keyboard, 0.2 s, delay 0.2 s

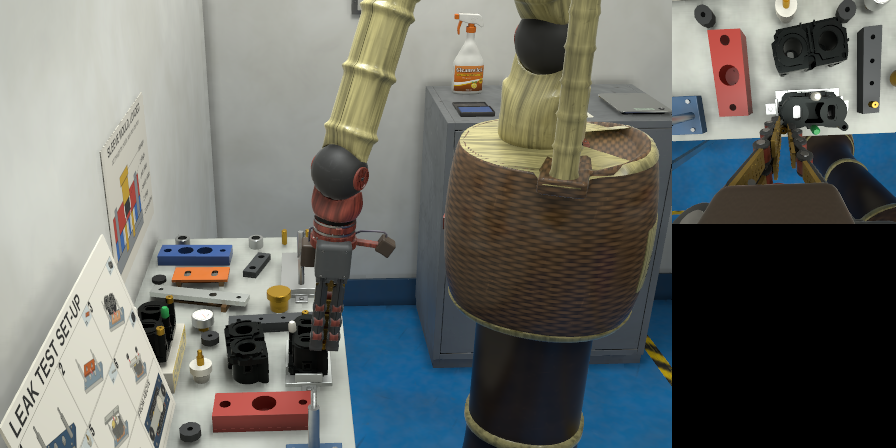R -17 676 1074, -8 100 -1, -4 0 100, 10. Camera 1611, 0 41 91, 100 0 0

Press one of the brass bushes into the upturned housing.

> a1 r5 s1 x10
